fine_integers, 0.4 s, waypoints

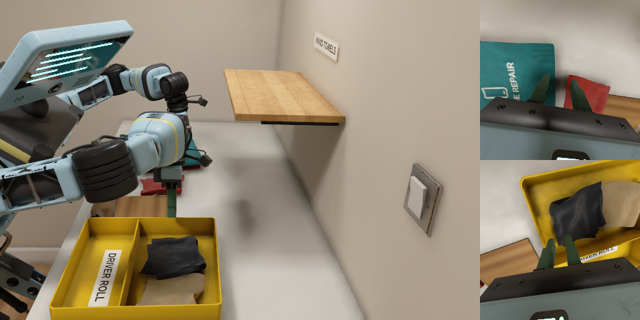R 490 -113 99, 0 -23 -97, 0 -97 23, 20. L 518 311 111, 17 1 -99, 0 -100 -1, 40. Base. Camera 529 -1074 661, 12 91 -40, 99 -11 5
49003,-11279,9878,29081,42,-48,2031,51776,31055,11138,-31206,12,-2634,4026,0,0,0

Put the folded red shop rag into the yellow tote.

48826,-10493,10088,29269,41,-101,2331,51781,31081,11141,-31206,11,-2637,4026,0,24,1
